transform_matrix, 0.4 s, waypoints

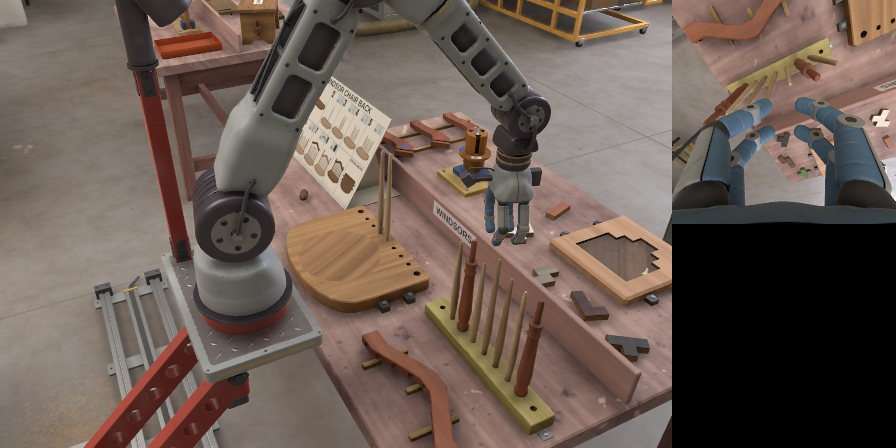R 666 -100 333, 3 -1 -100, 38 93 0, 24, tips 18 -20 146, 18 20 146, -18 20 146, -18 -19 146. Base. Camera -4 -823 1012, 34 75 -57, 91 -42 -2
matrix: -0.926 0.376 0.027 0.666 0.376 0.927 -0.007 -0.100 -0.028 0.004 -1.000 0.333; gripper: 0.024; thumb: 0.018 -0.020 0.146; index: 0.018 0.020 0.146; middle: -0.018 0.020 0.146; ring: -0.018 -0.019 0.146
base: 0.000 0.000 0.000

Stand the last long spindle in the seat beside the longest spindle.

matrix: -0.896 0.443 0.032 0.667 0.443 0.896 -0.017 -0.128 -0.036 -0.001 -0.999 0.312; thumb: 0.018 -0.021 0.146; middle: -0.018 0.019 0.146; ring: -0.018 -0.019 0.147
